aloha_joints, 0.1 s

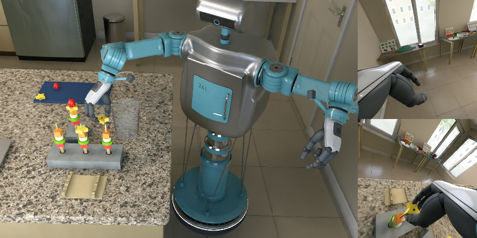R joints 97 32 -65 85 56 -92 60, 624 -177 215, 3 11 -99, 98 -21 0, 24, tips 16 22 124, 21 64 125, 3 57 126. L joints 84 95 -44 104 84 -77 63, 457 509 290, 34 -37 -87, -73 -68 0, 14, tips 15 -27 124, 15 -67 125, 7 -44 74. Torso joints 300. Base. Camera 1266 604 991, -65 -44 -62, -59 81 4
[1.459, 1.651, -0.766, 1.816, 1.464, -1.351, 1.098, 0.14, 0.015, -0.027, 0.124, 0.015, -0.067, 0.125, 0.007, -0.044, 0.074, 1.687, 0.552, -1.130, 1.492, 0.982, -1.600, 1.051, 0.25, 0.016, 0.022, 0.124, 0.021, 0.064, 0.125, 0.003, 0.057, 0.126, 0.300, 0.000, 0.000, 0.000]

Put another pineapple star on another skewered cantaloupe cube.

[1.459, 1.651, -0.766, 1.814, 1.466, -1.350, 1.097, 0.15, 0.015, -0.027, 0.124, 0.016, -0.066, 0.125, 0.006, -0.044, 0.074, 1.689, 0.537, -1.135, 1.478, 0.972, -1.600, 1.060, 0.09, 0.015, 0.028, 0.123, 0.021, 0.060, 0.125, 0.005, 0.052, 0.124, 0.300, 0.000, 0.000, 0.000]
